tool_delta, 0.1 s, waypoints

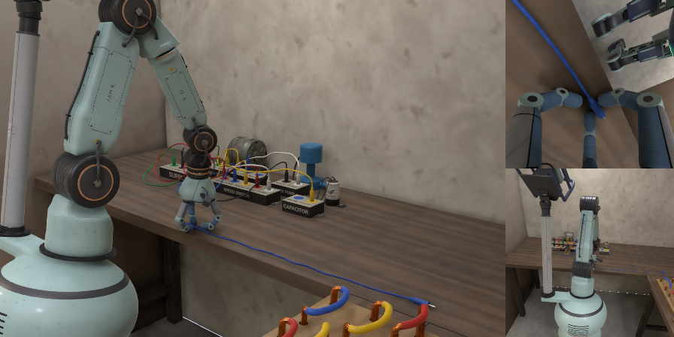R -153 561 1446, -8 100 6, -98 -9 17, 26, tips 0 -20 131, 19 11 132, -19 11 132. Base. Camera 560, 0 26 96, 100 1 0

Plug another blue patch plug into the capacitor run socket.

R500501503500500498503t500496504i501499500m499500500 B500500500
